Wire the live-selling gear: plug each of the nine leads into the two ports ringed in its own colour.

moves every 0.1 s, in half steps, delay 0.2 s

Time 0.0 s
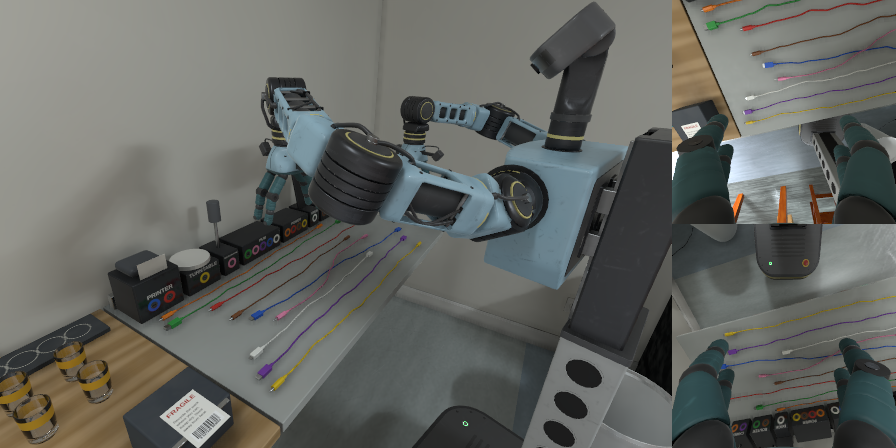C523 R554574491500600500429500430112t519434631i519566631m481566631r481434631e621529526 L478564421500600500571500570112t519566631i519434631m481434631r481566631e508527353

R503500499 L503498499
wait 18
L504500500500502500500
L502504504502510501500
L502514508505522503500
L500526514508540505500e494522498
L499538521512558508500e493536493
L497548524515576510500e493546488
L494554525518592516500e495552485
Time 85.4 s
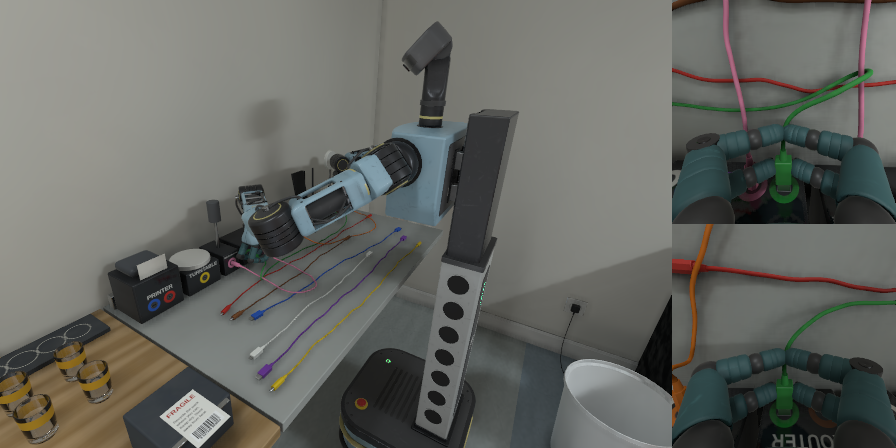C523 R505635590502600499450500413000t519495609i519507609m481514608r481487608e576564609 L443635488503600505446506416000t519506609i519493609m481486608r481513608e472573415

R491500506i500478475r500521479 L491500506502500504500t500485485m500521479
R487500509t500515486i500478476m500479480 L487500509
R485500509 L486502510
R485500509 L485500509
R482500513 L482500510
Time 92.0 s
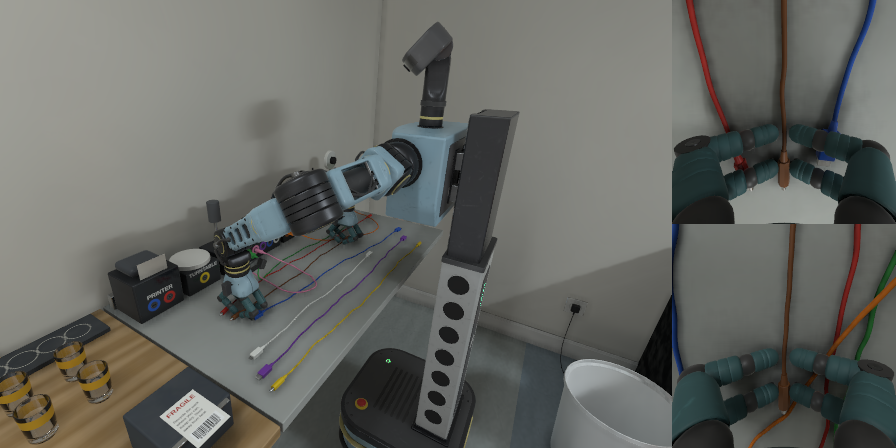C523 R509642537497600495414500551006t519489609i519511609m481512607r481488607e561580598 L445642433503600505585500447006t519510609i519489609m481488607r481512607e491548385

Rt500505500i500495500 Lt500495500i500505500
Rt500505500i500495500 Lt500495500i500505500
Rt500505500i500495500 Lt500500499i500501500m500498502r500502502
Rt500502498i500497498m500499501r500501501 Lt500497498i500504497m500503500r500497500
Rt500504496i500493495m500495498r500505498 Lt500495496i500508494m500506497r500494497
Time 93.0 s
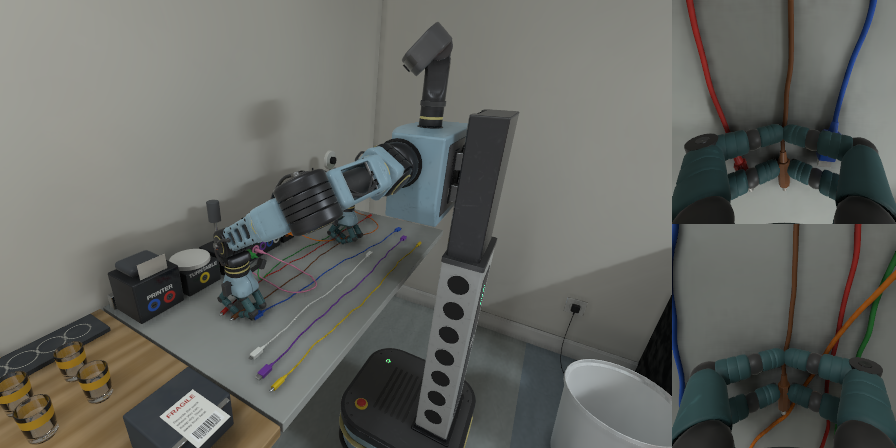C523 R509642537497600494414500551000t519494609i519507609m481511606r481489606e561580598 L445643433503600506585500448000t519505608i519493609m481489606r481511606e491548385

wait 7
R500500500e500494500 L503500499e500498500
R500488500e500482500 L503488499e500486500
R501470498e500466500 L503470499e499468502
R503450499e502452501 L502450501e500452500
R504434500e501442503 L504432500e501440498
R504434500e500442500 L503430502e501442498
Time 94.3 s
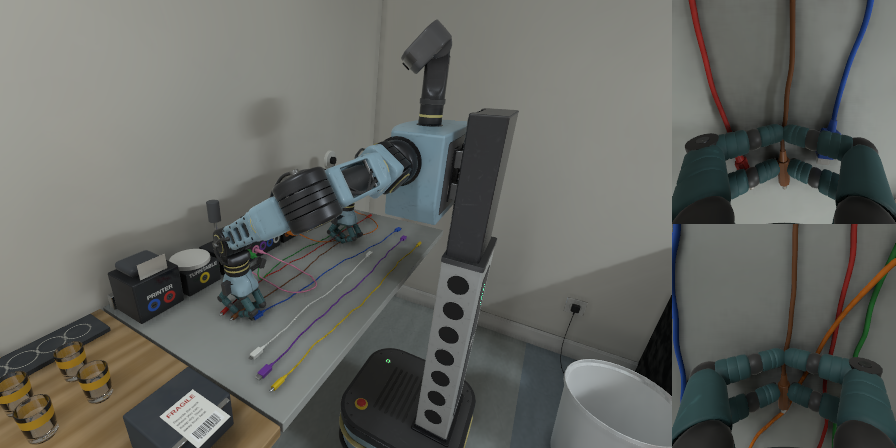C523 R509640537497600494414500551000t519494609i519507609m481511607r481489607e561576598 L445640433504600506585500447000t519505609i519493609m481489608r481511607e491544385

R502434501e500440500 L502432501e500440500
R502440501e498440499 L502438501e499442502
R502442501e498440499 L503442499e499442502
R502440501e500442500 L503440499e499442502
R503440499e500442500 L503440499e499444502
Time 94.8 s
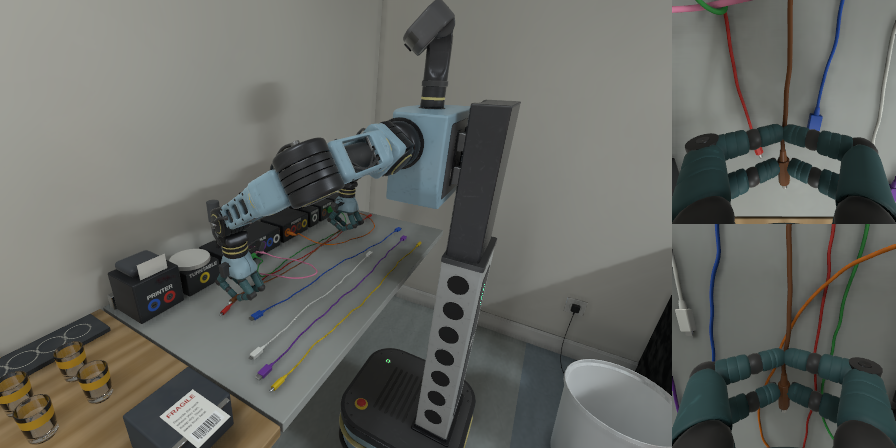C523 R509627537497600494414500551000t519494609i519507609m481511607r481489607e561564598 L445627433504600506585500447000t519505609i519493609m481489608r481511608e491532385

R503440499e500442500 L503440499e499444502
R503442499e498442499 L502440501e499444502
R502444501e500442500 L502442501e497446501
R502446501e500442500 L502444501e497446501
R503454502e501446498 L503452499e495450504
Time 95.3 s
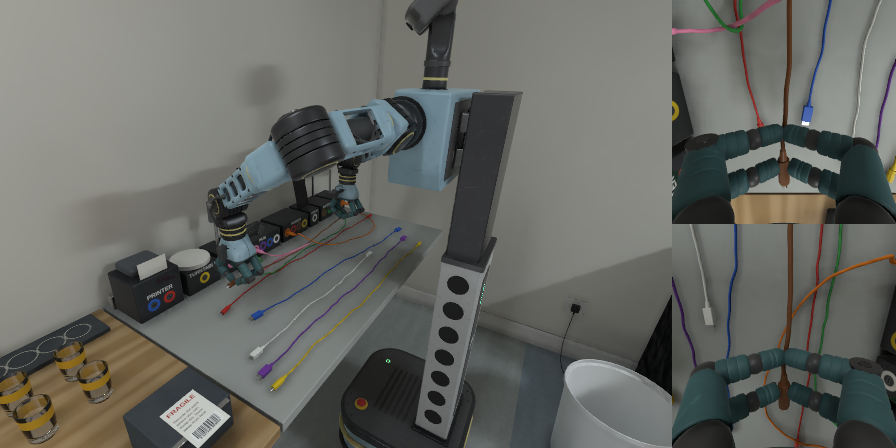C523 R509616537497600494414500551000t519494609i519507609m481511607r481489607e561552598 L445616433504600506585500447000t519505609i519493609m481489608r481511608e491520385

R503466502e501458498 L503466499e495462504
hold
R503492499
hold
hold
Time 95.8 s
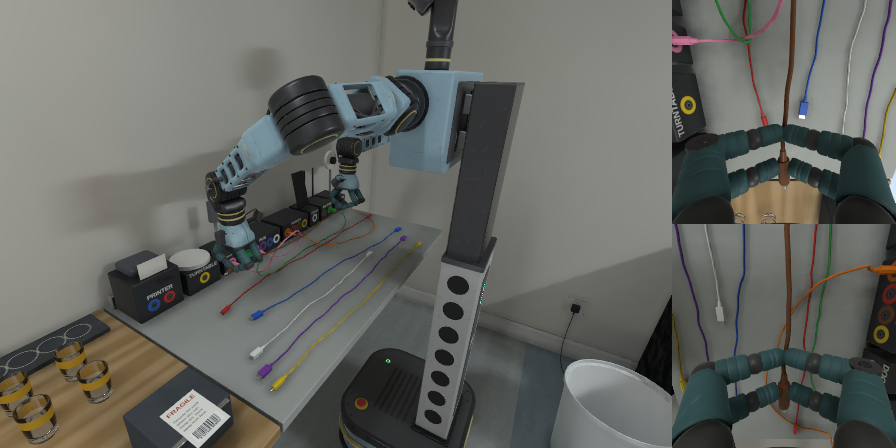C523 R509609537497600494414500551000t519494609i519507609m481511607r481489607e561545598 L445609433504600506585500448000t519505609i519493609m481489608r481511608e491513385

hold
R511506498500496500500 L535504489
R520516494500492500500 L570510476
R528526489500486500500 L610518461
R535532487501482503500 L636522451500502500500
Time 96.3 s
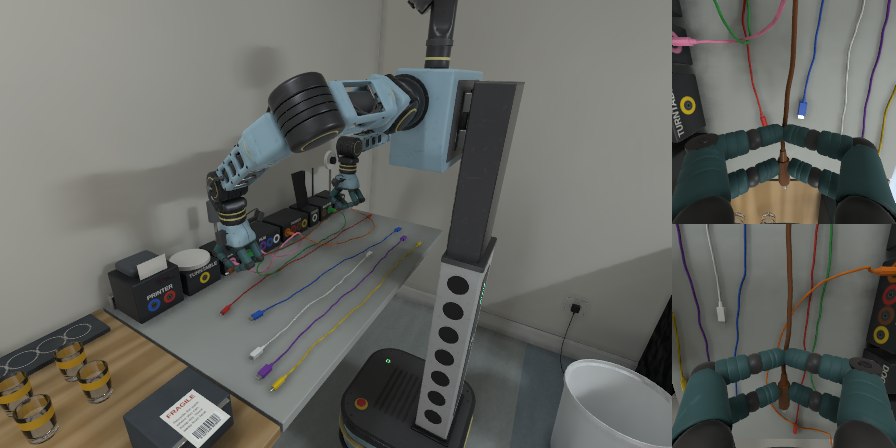C523 R510610537497600494413500549000t519494609i519507609m481511607r481489607e561545598 L448610431503600506585500447000t519505609i519493609m481489608r481511608e492511384

R537536486499478502500 L649524445
R537538486499478502500 L653526446
R535534487500480500500 L641524450
R530530491500480500500 L625520464501504498500e525468497
R516524508500472500500 L587516508501516498500
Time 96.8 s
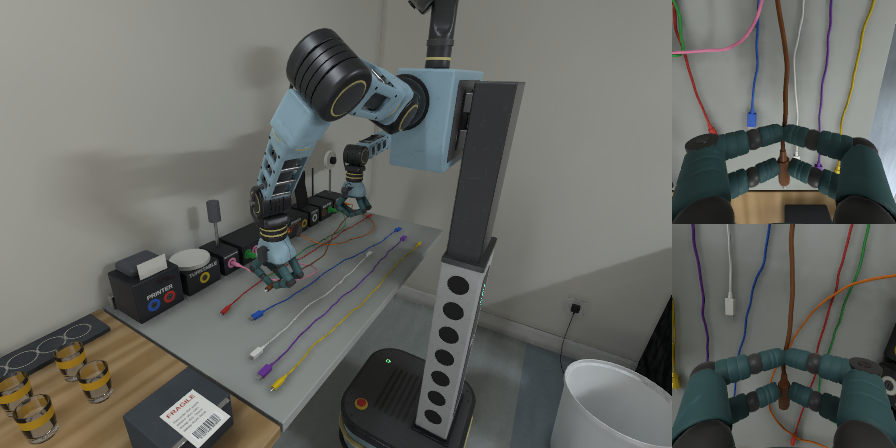C523 R517617534497600494407500537000t519494609i519507609m481511607r481489607e564548597 L475615421503600506585501447000t519505609i519493609m481489608r481511608e500497382

R505520529502460501500 L552514559498530499500
R493518552502444501500 L526516612498544499500
R487520568503432499500 L513516643498554499500
R485520576503426499500 L506516661499560502500
R483520579503424499500e503466521 L507516668499564502500
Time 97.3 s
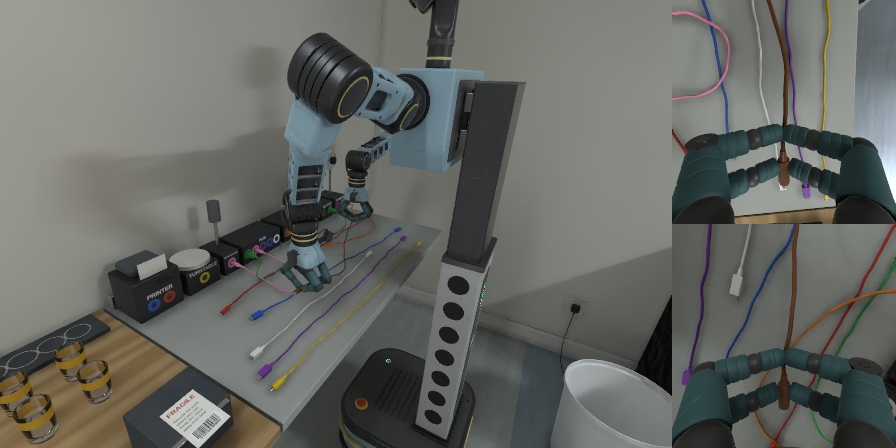C523 R517621539499600494400499509000t519494609i519507609m481511607r481489607e565546599 L487618432505600504572500431000t519505608i519493609m481489608r481511608e497505382

R485518576502426501500e503468518 L507516668501566503500
R485516571503432502500 L507516668501566503500
R487514565503442502500 L504516669501564503500
R489514557502450501500 L506516670501564503500e444628625
R490512553502456501500 L504514669501560503500
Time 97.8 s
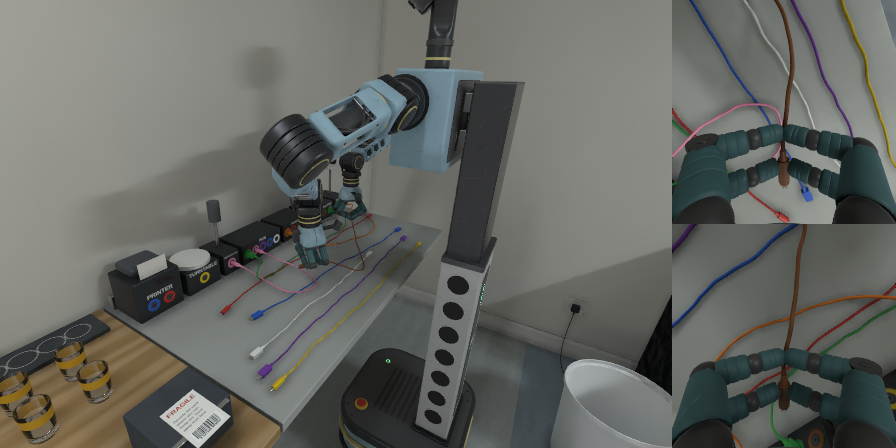C523 R514625554501600496408499462000t519494609i519507609m481511607r481489607e566540603 L487622464505600502536500407000t519505608i519493609m481489608r481511608e484534395

R490512548502460501500 L503514666501558503500
R489510547502462501500 L504514664501556503500
R490510546502462501500 L503514663502556504500
R489510547502462501500 L504516661502556504500
R490510546502462501500 L502516660503556502500
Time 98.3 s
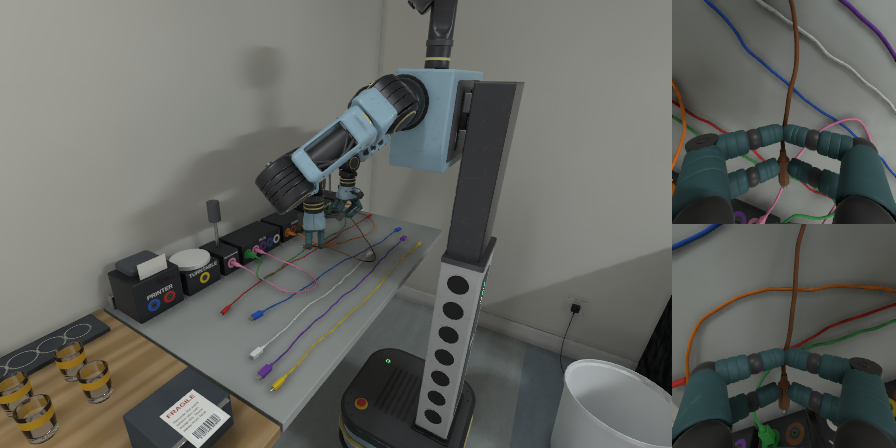C523 R512627564502600497422500437000t519494609i519507609m481511607r481489607e567538604 L487626497504600499496499400000t519505608i519493609m481489608r481511608e476553423

R489510547502462501500 L501516662503554502500
R489512547502464501500 L498516660503554502500
R484516547501466503500 L492520649503550502500
R476520544501468503500 L484524632503546502500
R469526542501474503500 L473528602503536502500
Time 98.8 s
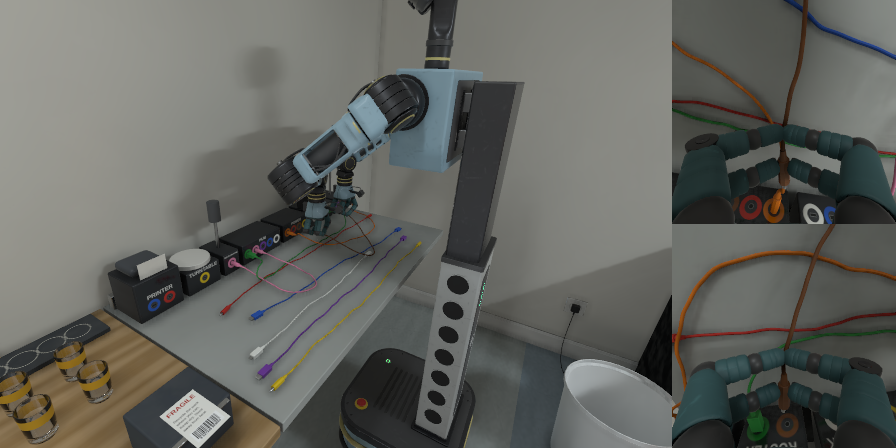C523 R509630573502600498440499420000t519494609i519507609m481511607r481489607e567537605 L486630528503600498460500408000t519505608i519493609m481489608r481511608e478557455

R464528534502480501500e468508484 L464532567503526502500
R470522521 L470524536
hold
L492506502
hold
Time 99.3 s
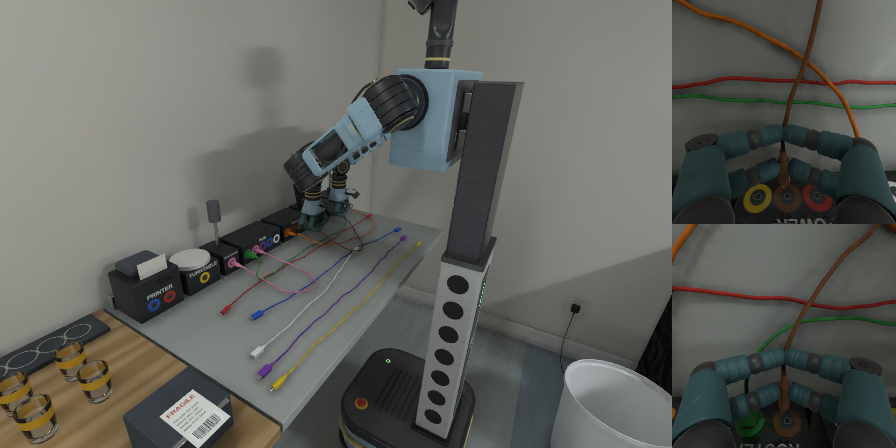C523 R503635580501600498451499413000t519494609i519507609m481511607r481489607e563538602 L481635543502600499445500417000t519505608i519493609m481489608r481511608e483556470

hold
hold
hold
hold
L500500496
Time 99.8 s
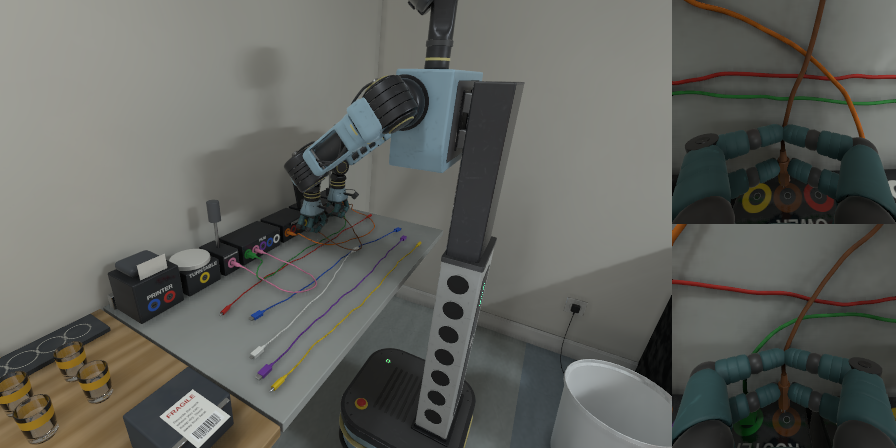C523 R503635580501600499451499413000t519494609i519507609m481511607r481489607e563538602 L481635543502600499445501417000t519505608i519493609m481489608r481511608e483556470

R500498496
L500500496
hold
hold
hold
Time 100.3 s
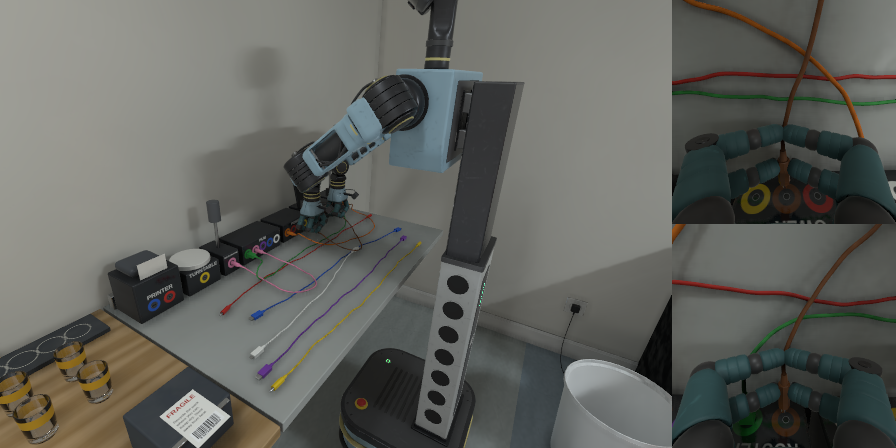C523 R503635580501600499451500413000t519494609i519507609m481511607r481489607e563538602 L481635542502600499445501417000t519505608i519493609m481489608r481511608e483556470

R496500500 L493500500502500504500
R487500501500502500500 L487502506503500507500
R483500504 L483502508503500507500
R484498506 L483500508
R486498507500502500500 L484500506
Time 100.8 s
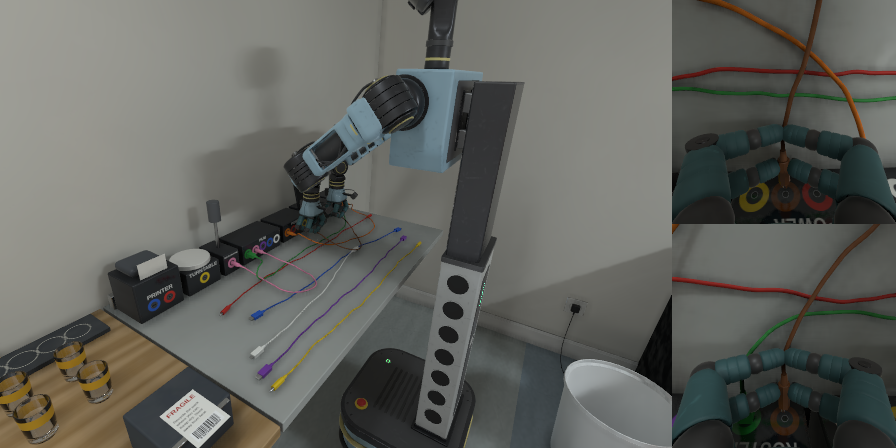C523 R501635580501600499451499413000t519494609i519507609m481511607r481489607e562539602 L479636543500600500445500417000t519505608i519493609m481489608r481511608e483556470

R487498506 L487498506
R491498504 L491498504
R494500501
hold
Li500510492
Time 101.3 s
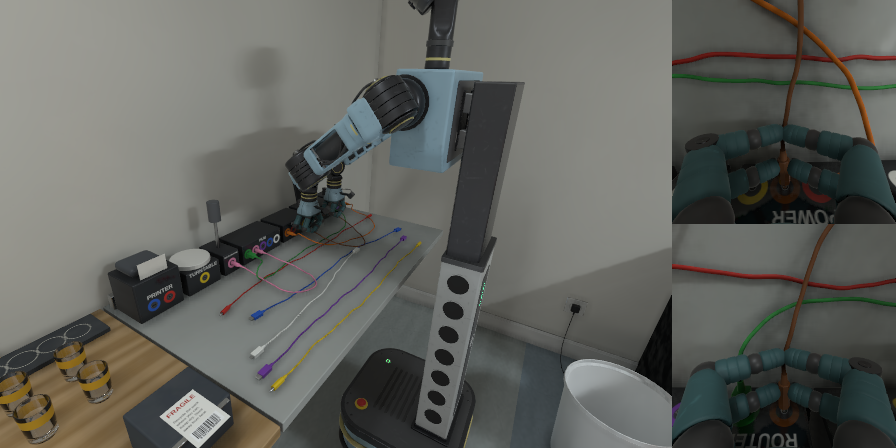C523 R499635581501600499450500413000t519494609i519507609m481511607r481489607e560539601 L477636544499600501445500417000t519505608i519492609m481489608r481511608e483555472

hold
hold
R492498505 L491498504
R488498507 L487498506
R487498506
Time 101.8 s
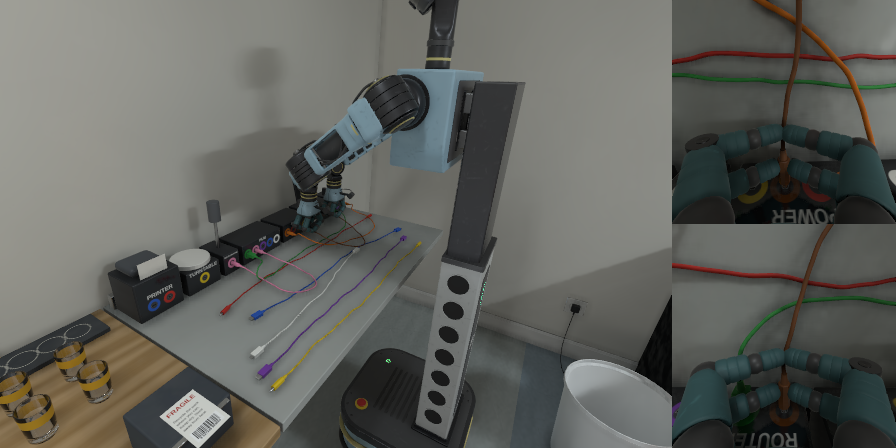C523 R499635581501600499450500413000t519494609i519507609m481511607r481489607e560539601 L477636545499600501445500417000t519505608i519492610m481489608r481511608e483555472

R490500505
hold
hold
Lt500494496
hold
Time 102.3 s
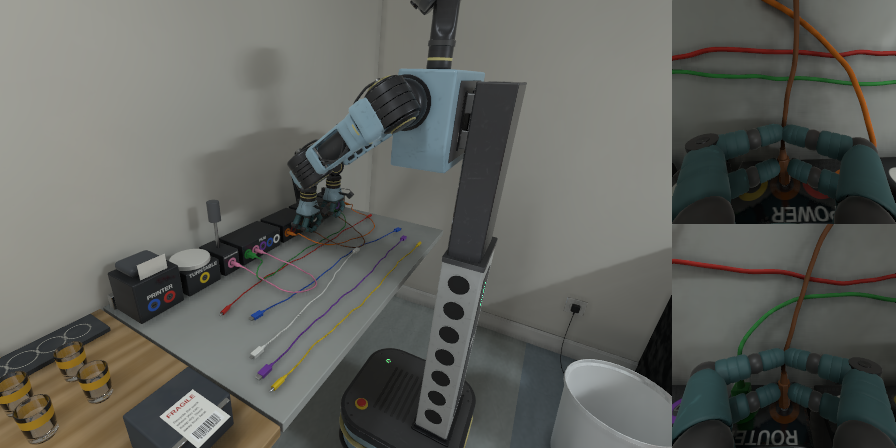C523 R498635582501600499450500413000t519494609i519507609m481511607r481489607e559540600 L476635545499600501445500417000t519505608i519492610m481489608r481511608e484555473

hold
R497498501 L496500500
R500500500 L498500499
R501500498t500503497i500495495m500496497r500504497 Lt500498497i500506494m500505497r500496497
Rt500496499i500502498m500501500r500499500 L498498499t500505500i500499498m500500499r500501500
Rt500491500i500508500m500504502r500496502 L498498499t500509500i500493499m500496501r500504501
Rt500491501i500508501m500504502r500496502 Lt500509501i500492500r500504501
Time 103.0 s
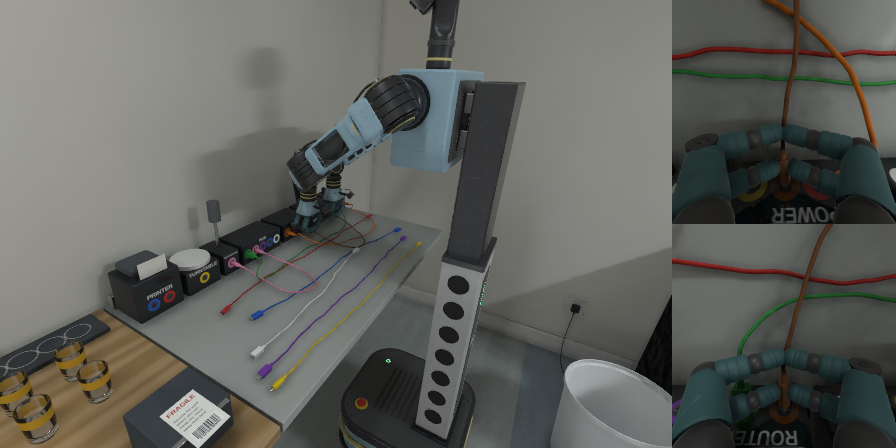C523 R498635582501600499450499413000t519494609i519507609m481511607r481489607e560539600 L476636545499600501445500417000t519506608i519492609m481489608r481511608e483555472

Rt500494501m500504502r500496502 Li500494501m500496501r500504501
Rt500498500m500502500r500496502 L504498498m500498501r500502501
hold
Rr500496503 L504498498500498500500
R510498495496502495500 L510496495495494492500
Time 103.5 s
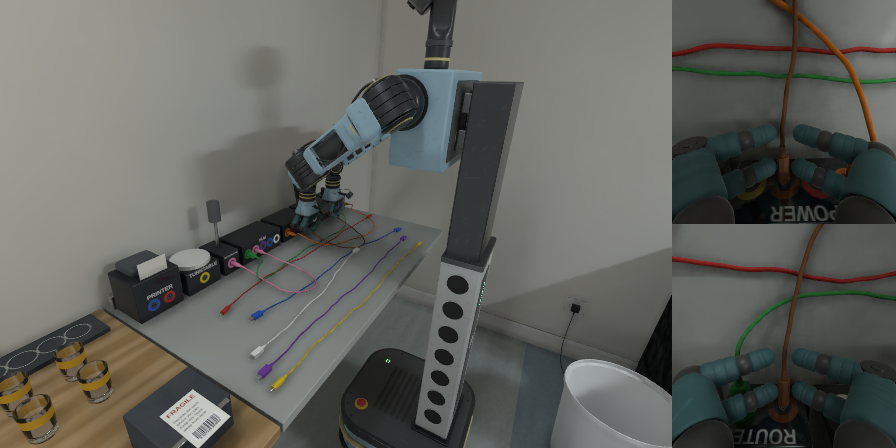C523 R498635582501600499450500413014t519485609i519515609m481516609r481486608e560539600 L476636545499600501445500417014t519515609i519485609m481485609r481515609e483555472

R517498492494502491500m500499500r500496503 L517496492491490485500
R522500488494502491500 L522496488
R524500489 L522496488494494491500e499496502
R520502491 L516496489
L510498492
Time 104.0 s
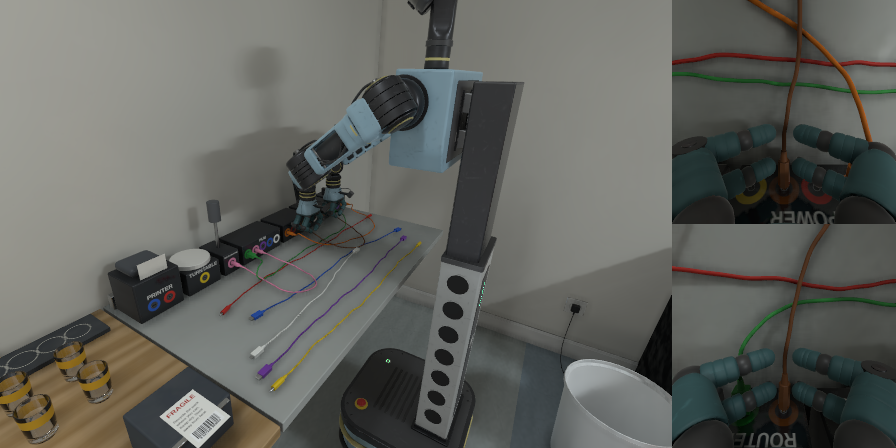C523 R500635580505600497450500414014t519485609i519515609m481515609r481485609e560539601 L478635544505600497448500414014t519515609i519485609m481484609r481516609e484555473

Rr500501499
Rr500502499
R500498496
Rr500502499
Rr500501499
R500500496 L498502499
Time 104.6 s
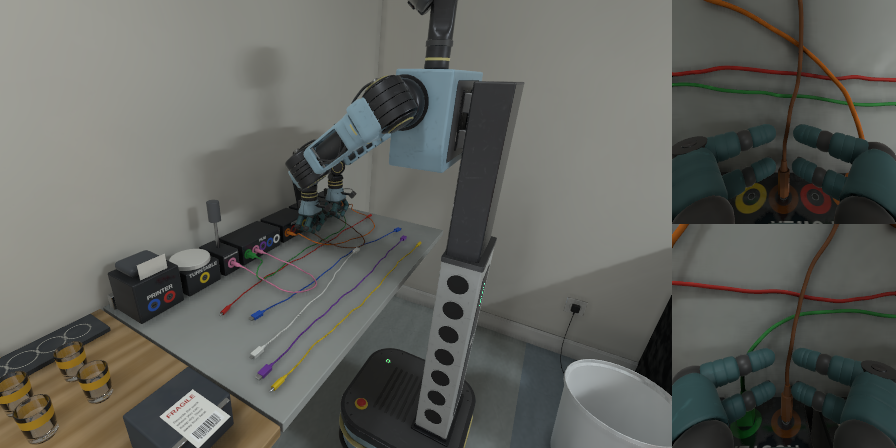C523 R502635580506600496449499414014t519485609i519515609m481515609r481484610e561539601 L480635543506600496449500414014t519515609i519485609m481484609r481516609e483555473

R499504494t500505500i500495500m500495500r500505500 L498504499t500495500i500505500m500505500r500495500
hold
Rt500505500i500495500r500505500 Lt500495500i500505500m500505500r500495500
Rt500505500i500495500m500495500r500505500 Lt500495500i500505500m500505500r500495500
Rt500505500i500495500m500495500r500505500 Lt500495500i500505500m500505500r500495500
Rt500505500i500495500m500501500r500500499 Lt500495500i500505500m500500499r500500499
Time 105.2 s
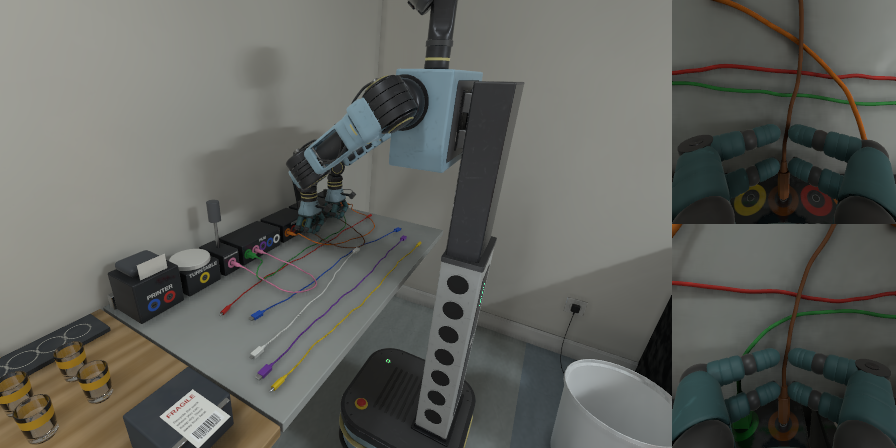C523 R502636579506600496449499414004t519490609i519510609m481510609r481489609e561540601 L479636543506600496449500414004t519510609i519490609m481489609r481511609e484555473

Rt500501499i500498498m500497498r500504497 Lt500500499i500501499m500502498r500498498
Rt500503497i500494495m500492495r500508494 Li500501498
Rt500506495i500490492m500488492r500512492 Lm500503498r500497498
Rt500507494i500489491m500487490r500513490 Lt500499498i500502497m500505497r500495497
Rt500506495i500490492 Lt500496497i500506495m500509494r500491494
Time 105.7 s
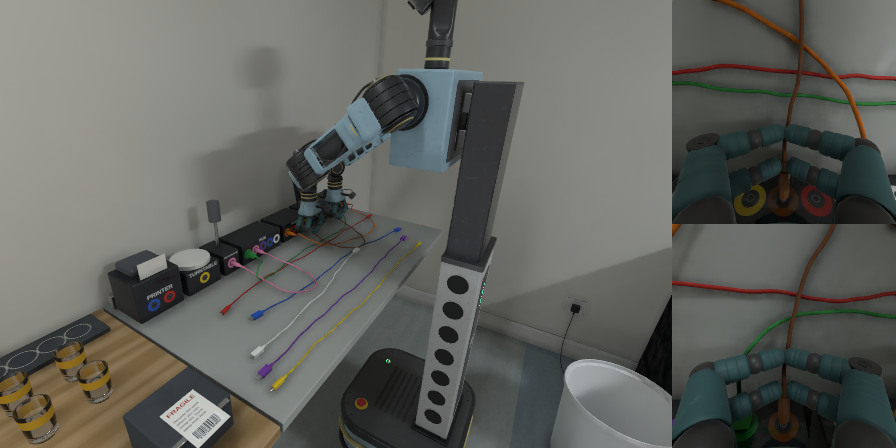C523 R502636579506600496449499414000t519495608i519505608m481508609r481492609e561540600 L480636543506600496449500414000t519508608i519494608m481490609r481510609e484555473

R500496500m500488491 L498496499t500494495i500509492m500512491r500488491
R498494503 L496492500t500494496i500509493
R494494506 L492492502i500508494
R488496507 L488494504
R485496509 L485496509
R479498510 L481496511
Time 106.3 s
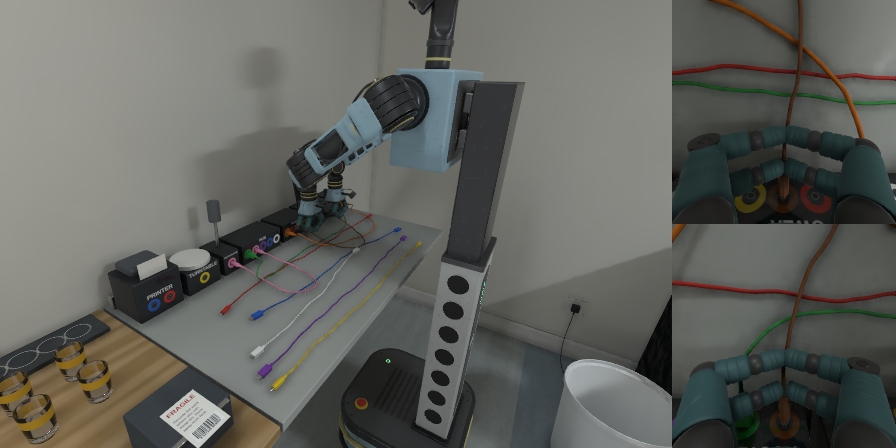C523 R502635580506600496449499414000t519495607i519505608m481508609r481492609e561540600 L479635543506600496449500414000t519506607i519495606m481493608r481507608e484555473

R478498512r500511492 L476498511
R474498514 L474498512t500496498i500507496m500508494r500492494
Lt500499500i500501499m500504497r500496497
Rr500511491 Lt500502501i500498501m500501499r500499499
Rt500502498i500495496m500493495r500507495
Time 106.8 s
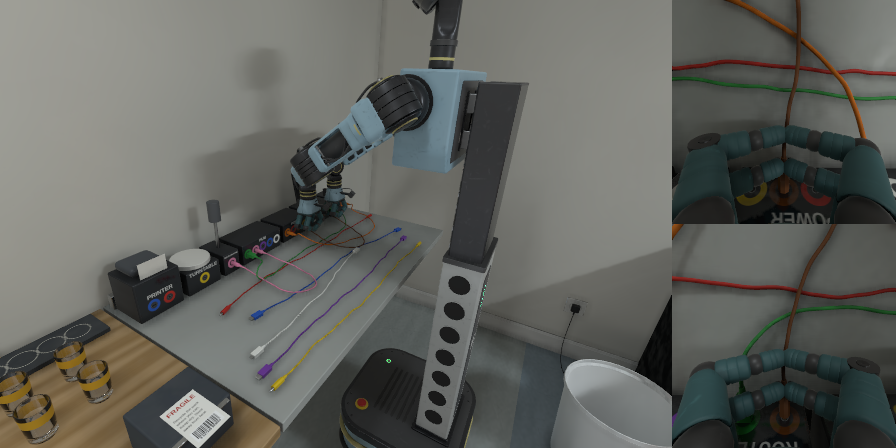C523 R501635580506600496449499414000t519495607i519505608m481507609r481493609e559540599 L478634544505600497449500414000t519506607i519495607m481493608r481507608e485554475

Rt500499500i500500499m500498498r500502498 L480504509r500499499
R478500512500502500500t500498501i500501500m500498499 Lt500499499i500502498m500503498r500497498
Rt500499500 Lt500496497i500506495m500507495r500493495
Lt500494495i500509493m500510492r500490492
Rt500502499i500497498m500496497r500504497 L481504507t500496497i500506496m500508494r500492494
R487500506t500505496i500493494m500492493r500509493 L489504502t500500501i500501500m500503498r500496498
R497500501t500506496i500492493m500490492r500510492 L497504498t500502502i500497502m500501500r500499500
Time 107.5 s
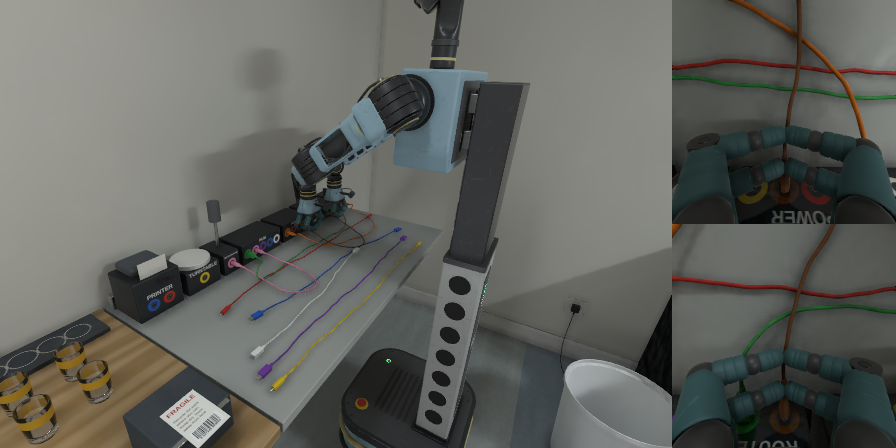C523 R501635580505600496449500414000t519493608i519507608m481507609r481493609e559540599 L478634544505600497449500414000t519506606i519495606m481493608r481508608e485554476

R501502498t500501498i500497496m500494494r500506494 L502502497t500504502i500495502m500498500r500501500
R505506496t500494501i500505500m500501498r500498498 L506502494t500508501i500491502m500494501r500505501
R505508496t500489502i500511502m500507500r500493500 Lt500509501i500490501m500491501r500508501
R508510495m500508501r500492501 Lm500492501r500508501
Rt500495501i500507502m500508502r500492502 Lt500503500
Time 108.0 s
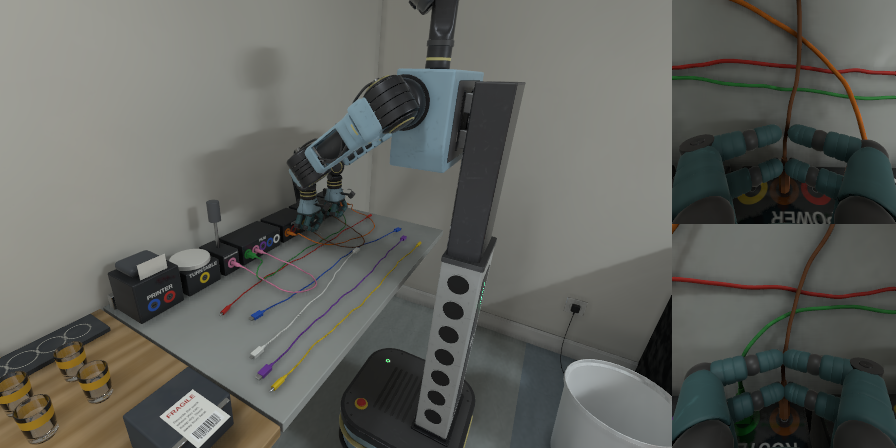C523 R501636580505600496449499414005t519489608i519510607m481509607r481491607e560540601 L478635544505600497449500414012t519514609i519487609m481489609r481511609e483555474

Ri500503501r500494502
Rm500501500
Rt500501500i500500501m500499500r500498501 Lt500499500i500501500
Ri500499500
Rr500499501
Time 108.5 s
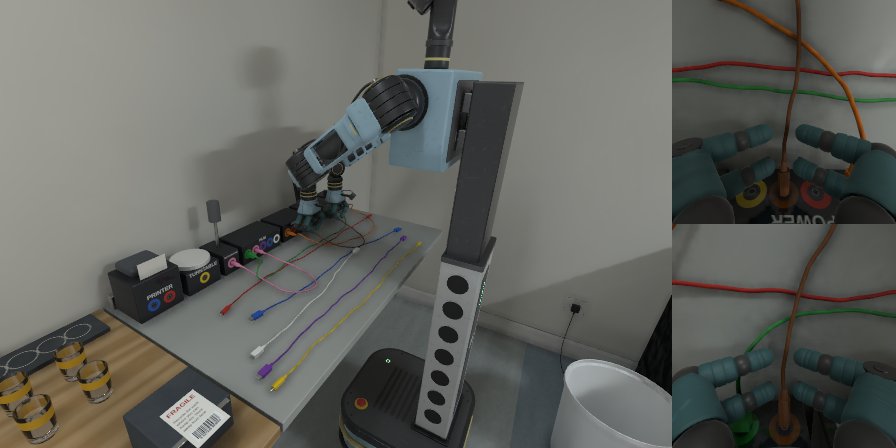C523 R502637579506600496449500414016t519484609i519516609m481515609r481484609e561540600 L479635543506600496449500414018t519517609i519483609m481484609r481517609e483555473

hold
Rt500501500i500499500
R501500498500500500500r500500501 L503498499
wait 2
Rr500500501
L501498498
hold
Rr500500501
hold
Rt500505500i500495500m500495500r500505500
R500500500
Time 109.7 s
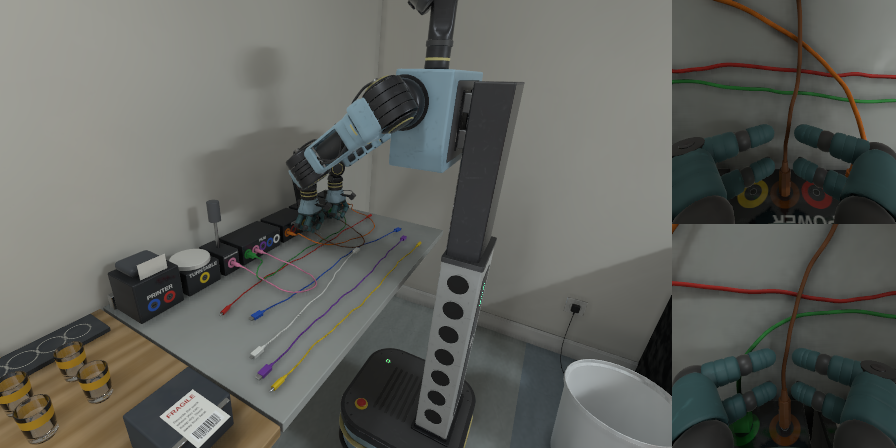C523 R502637580506600496449500414013t519486609i519515609m481514609r481485609e561540600 L479634544506600496449500414017t519516609i519484609m481484609r481517609e484555473

Rt500505500i500495500r500505500
Rt500505500i500495500m500495500r500505500
Rt500505500i500495500m500500501r500505500
Rt500505500i500495500m500501500r500499500
R498496499t500505500i500495500r500499499
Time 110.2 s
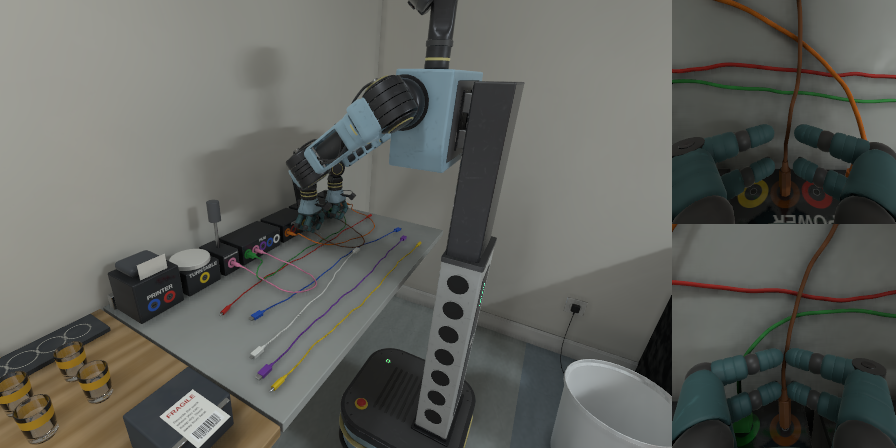C523 R502637580506600496449500414000t519493609i519508609m481510610r481491610e561541600 L479634544506600496449500414017t519516609i519484609m481484609r481517609e484555473

R497492501t500505500i500494499
R497490501t500505499
Rt500502498i500496497m500497499r500503499
Rt500505495i500492493m500494496r500507496
Rt500507493i500488489m500490493r500510493
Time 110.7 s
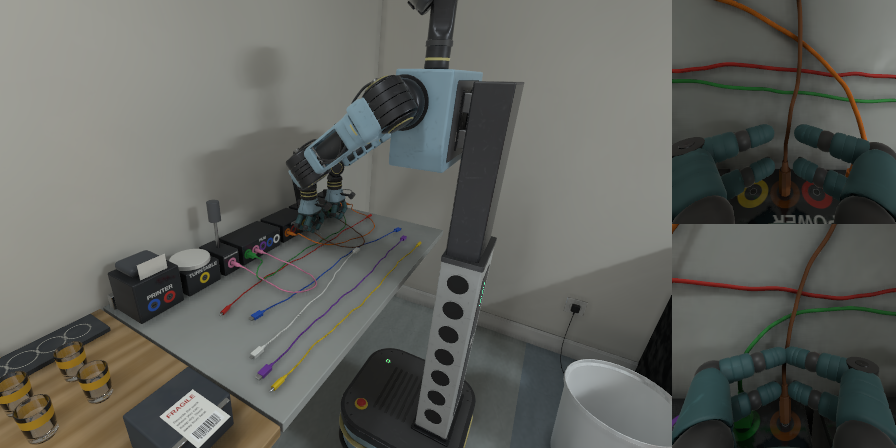C523 R501636580506600496449500414000t519496611i519507612m481511610r481490609e561540600 L479634544506600496449500414017t519516609i519484609m481484609r481517609e484555473

Rt500509492i500486488m500488491r500511491
Rt500506495i500490492m500493495r500507495
Rt500507495i500489491m500493495r500507495
Rt500507494i500488490m500493495r500507495
R498496499t500508494m500492494r500508494
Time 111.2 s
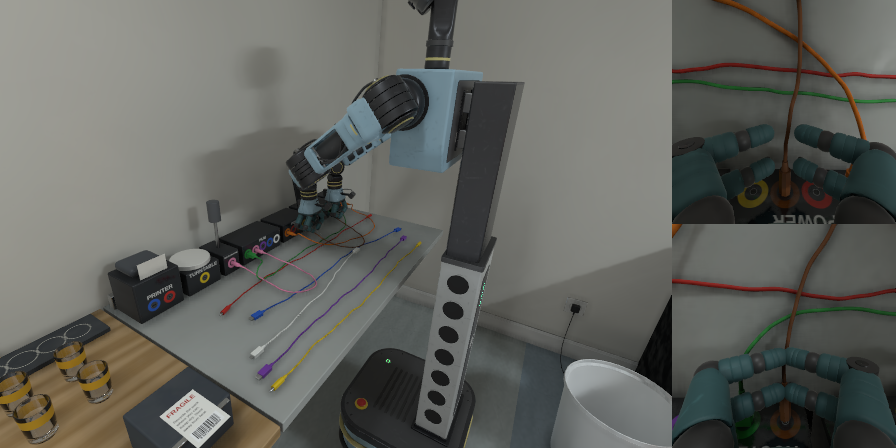C523 R501636580506600496449500414000t519496610i519506610m481507607r481494607e561540600 L479634544506600496449500414017t519516609i519484609m481484609r481517609e484555473

R498494499t500507493i500488489
R498492499t500504496i500493493m500496497r500504497
R498490499t500500498i500498497m500501500r500499500
Rt500500499m500501500r500500499
Ri500498498m500499500r500501500
R501496498t500501499m500499500r500501500
Ri500498498
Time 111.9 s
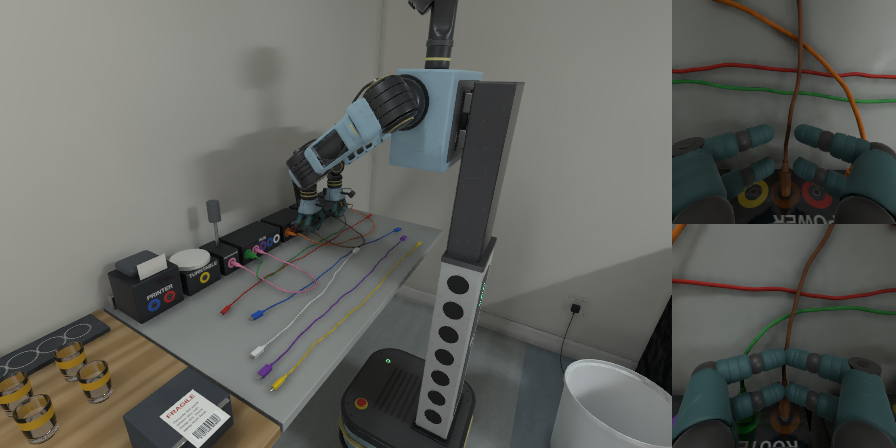C523 R501634580506600496449500414000t519495609i519507610m481508608r481493608e561540601 L479634544506600496449500414017t519516609i519484609m481484609r481517609e484555473

Rt500501499
Rt500500499
Ri500498498
R502498497503500499500t500499500i500500499m500500499r500500499e488494497
R505498496507500497500t500495500i500504499m500502500r500497500e486494496
R505504496512498493500t500491500i500509500m500505501r500494501
R507510497515498491500t500491500m500505501r500494501
R504514498515498491500t500495501
